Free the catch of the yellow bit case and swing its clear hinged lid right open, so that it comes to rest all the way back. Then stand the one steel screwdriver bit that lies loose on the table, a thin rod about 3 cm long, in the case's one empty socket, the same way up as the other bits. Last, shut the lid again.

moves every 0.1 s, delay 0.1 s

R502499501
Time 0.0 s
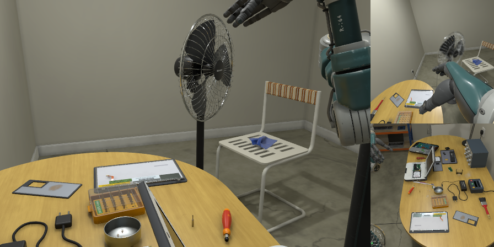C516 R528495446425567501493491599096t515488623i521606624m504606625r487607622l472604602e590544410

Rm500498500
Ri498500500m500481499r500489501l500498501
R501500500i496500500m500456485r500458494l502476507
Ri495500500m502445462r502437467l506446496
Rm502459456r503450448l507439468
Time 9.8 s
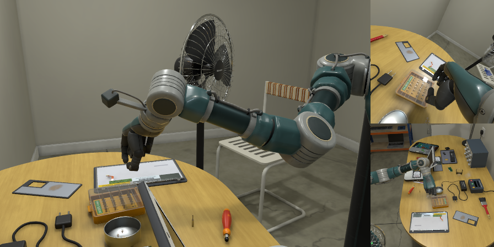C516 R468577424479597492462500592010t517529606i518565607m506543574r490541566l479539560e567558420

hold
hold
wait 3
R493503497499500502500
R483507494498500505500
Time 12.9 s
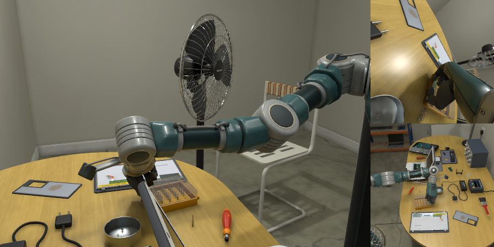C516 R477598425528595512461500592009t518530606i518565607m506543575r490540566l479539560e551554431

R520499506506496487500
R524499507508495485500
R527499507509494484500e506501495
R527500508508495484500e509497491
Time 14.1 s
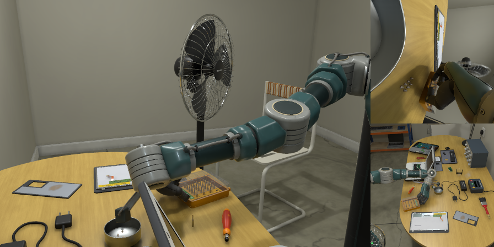C516 R499598432565565540448500585009t518530606i518565607m506543575r490540566l479539560e556551425

Re497501504
hold
hold
hold
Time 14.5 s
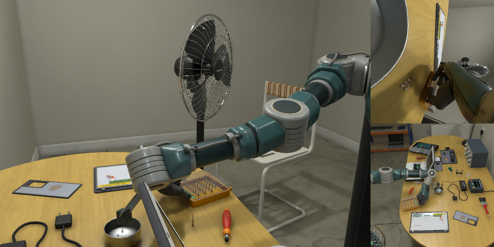C516 R499598432566564540448500585009t518530606i518565607m506543575r490540566l479539560e556551425

hold
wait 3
R500499503501502500500e489492508
R498498502500503500500e483483511
R500497502e489485505
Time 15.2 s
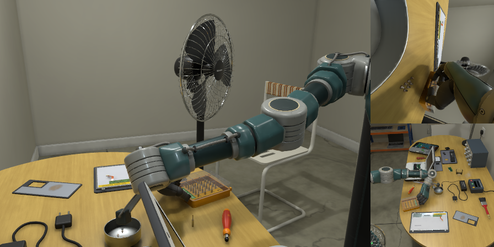C516 R499598432566564539449500586009t518530606i518565607m506543575r490540566l479539560e555550426

R504498502e500494498
R506500502
R505500502t500502500i500498500
R504500503t500504500i500496500
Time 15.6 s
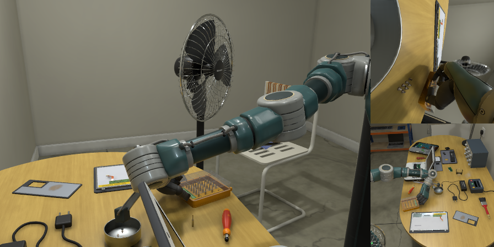C516 R499597432567564538450500587009t518530606i518565607m506543575r490540566l479539560e555546425

R505500503t500504500i500496501
Rt500503500i501496501
R504500502i501495500
Ri500499500
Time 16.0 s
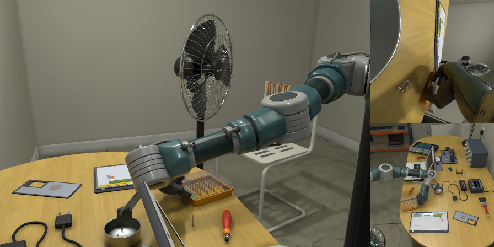C516 R500598433567564538450500587004t518534607i518561609m506543575r490540566l479539560e556546424

R504500502t500502498i500496497m500500499r500500499l500500499
Rt501507495i501492495m500500497r500500497l501500497
R503499501t501510494i502489494
Rt501509495i502491495m500500497r500500497
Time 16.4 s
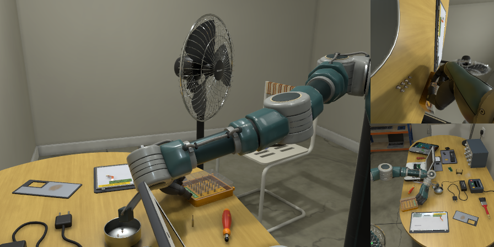C516 R501598433567564538450500587004t517533606i518560608m506543573r490540564l479539558e557546423

Rt501510495i502489495m500500497r500500497l501500497
Rm500500497
R502498501499500502500t501511495m500500497r500500497
R502497501497500506500i502489494m500500497r500500497l500500498
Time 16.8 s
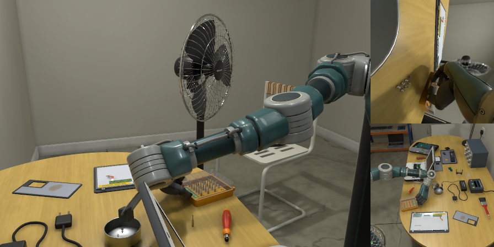C516 R501598433567564538450500587004t517533607i518559608m507544569r490540561l479539555e558546423

R503496501495500510500t501512494m500500497l500500498
R503496501493500512500m500500497r500501497l500501498
R502496502493500512500i503488493m500500497e518487486
R502497502494500511500l500501499e515483489
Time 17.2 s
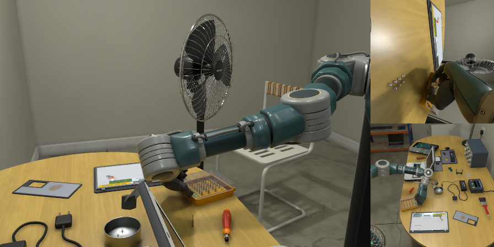C516 R501598433558575533450500587004t517533607i518559608m507544565r490540558l479540552e565543417

R502498501495500510500
R502498501495500509500t501512493m500501499r499501499l500501499e512486493
R502498501495500509500
R502498501495500508500e510486494
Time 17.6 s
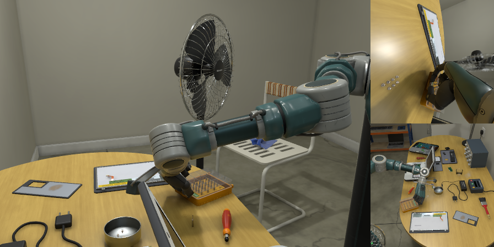C516 R501597434547584526451500587004t518533607i522558608m507544563r490541557l478541551e571537413

R502499501496500508500m500501499r500502499
R501498501496500507500e508489497
R502497501497499507500
R502498501496499506500e506487498
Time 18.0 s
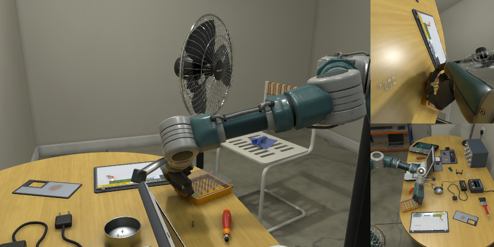C516 R501597433538590521451500587004t518533607i522558608m507545562r490543556l478541551e576532411

R502500501497500506500
R501498500497500505500e505491499
R502497500497500505500e503489499
R502499501497500505500
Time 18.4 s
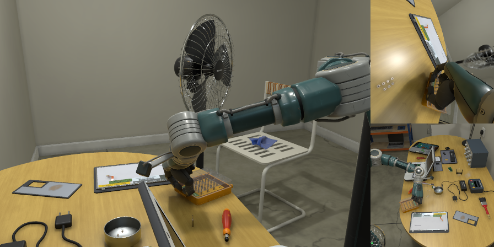C516 R501597433531593518450500587004t518533607i522558608m507545562r490543556l478541551e579528409

R502500501497500505500e502491500
R502498501498500504500t502513493i499489494
R502497501498500504500e501492500
R502498501
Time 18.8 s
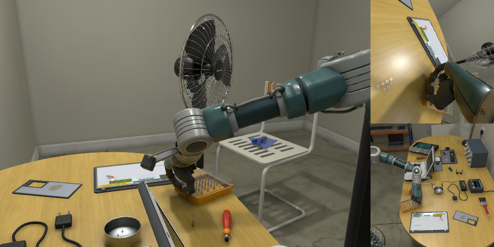C516 R501597434525596514450500587004t518533607i521559608m507545562r490543556l478541551e581523409

R501497500e497492502
R501496500500500499500e494490504
R501493500501500498500e493491504
R501492501502500497500e494493504
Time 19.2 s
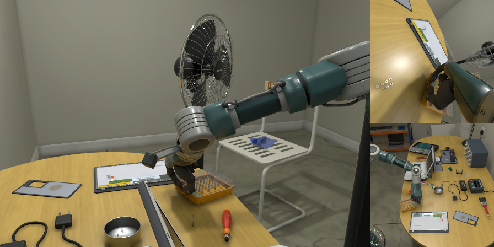C516 R501596433525596513450500587004t518533607i520559609m507545562r490543556l478541551e581520410

R502491501502500497500e492493504
R502489501502500497500e492490505
R502490501502500497500
hold
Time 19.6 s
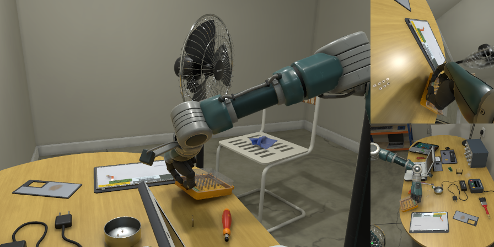C516 R501592434529594516450500587004t518533607i520559609m507545562r490543556l478541551e579516411

hold
hold
hold
hold
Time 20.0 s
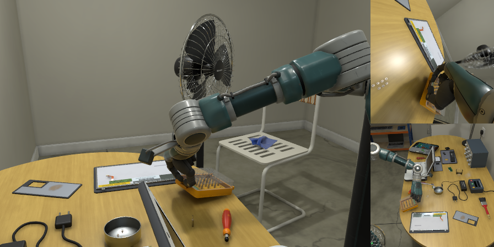C516 R501592434530594517450500587004t518533607i520559609m507545562r490543556l478541551e579515412

hold
R500506500500500499500t503513492e492501503
R499512499e487501505
R499514499e488501505
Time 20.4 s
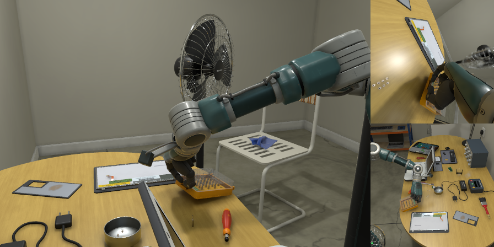C516 R501593434531594517450500587004t519533607i520559609m507545562r490543556l478541551e578515412

R501510500499500502500e494499503
R502504501497500506500e502490502
R503499502495500510500e507484501
R503498501494500510500t502512493
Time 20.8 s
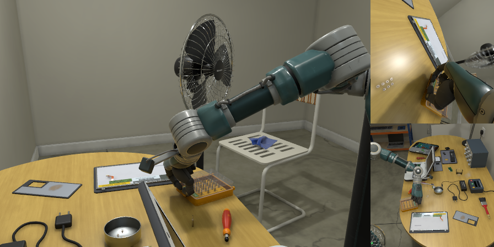C516 R501597433526595515450500587004t520533607i520559609m507545562r490543556l478541551e576514413

R502498501496500507500e504490501
R501499500498500504500t498506498i500494497l500501500
R501498501e496495503
R501497500502500497500i501493497e493500503
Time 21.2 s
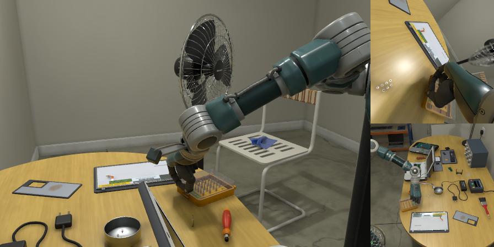C516 R501597433518598510450500587000t520541603i520552605m507545562r490543556l478542551e579508413

R501494500504500493500t500507497i502492496e488506503
R501494500504500492500i501491496e490508502
R501495501t500507497i501492496l500500499
R501497501501500499500t500503499i501496498m500501498r500501498l500501498
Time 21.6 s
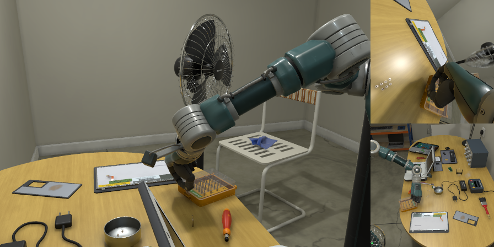C516 R501595433526596514450500587000t519541604i519551607m507545562r490543556l478542551e576509414

Rt499499501i501500500m500500499r500501499l500500499
Ri501500500m500499502r500499501l501499502
R500498500501500498500t499499501i500501500m500499504l501498502
R499497497504499493500t499496500i499504500m500499505r500497503l501498503
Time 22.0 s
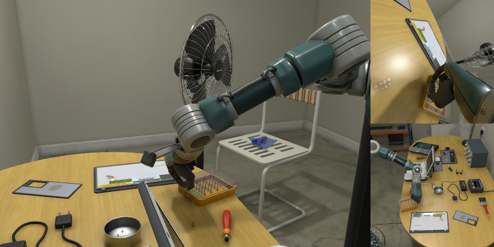C516 R501595433526595515450500587000t518540605i520552607m507545563r490543556l478542551e576509414

R497493495507498489500t500492501i499510500m500498508r500498505l500499504
R497484493508498487500t500490501i498512500m500499509r500498508l501498505
R498474494507499488500r500499507l500499503
R500470497t500497500i499503500l500500502
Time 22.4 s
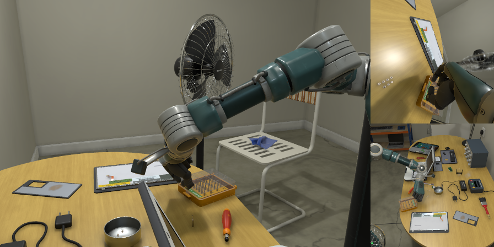C516 R500590432539589524448500586007t518531606i518563607m507543572r490540563l479539556e571514415

R501474500l500500502
R502484501500500500500r500501501l501499502
Rl501499502
Rl500500502
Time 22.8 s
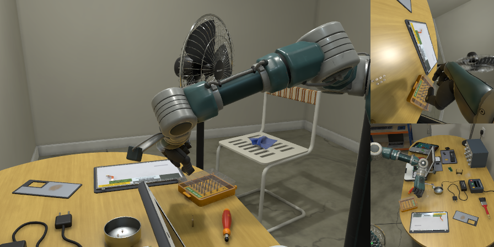C516 R500582431543587526448500586009t518530606i518564607m507544574r490540566l479539558e571512416

hold
hold
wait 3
R501503500502499496500
R501507500505499492500e488524501
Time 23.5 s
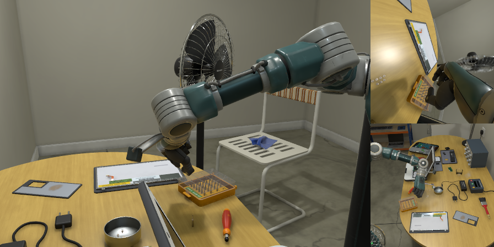C516 R500582431543587526448500586009t518530606i518564607m507544574r490541566l478539560e571512416

R501513500508499488500e483538502
R503517500510498485500e480547504
R505524501511498484500e479552508
R506530502510498485500e480552512
